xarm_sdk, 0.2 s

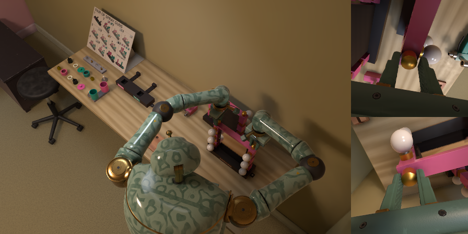R 475 -228 267, 0 0 -100, 46 89 0, 24. L 560 -24 264, 0 0 -100, -94 34 0, 30. Base. Camera -410 -199 1641, 54 23 -81, 34 -94 -3
right.set_servo_cartesian([475.0, -227.9, 267.1, 179.9, -0.2, 152.7])
right.set_gripper_position(182)
left.set_servo_cartesian([560.1, -24.3, 264.2, -179.9, 0.2, -109.8])
left.set_gripper_position(234)
base.move(0.0, 0.0, 0.0)

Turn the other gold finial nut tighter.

right.set_servo_cartesian([473.4, -228.3, 267.5, 179.9, -0.3, 125.4])
right.set_gripper_position(0)
left.set_servo_cartesian([559.5, -24.4, 265.0, -179.9, 0.1, -98.5])
left.set_gripper_position(16)
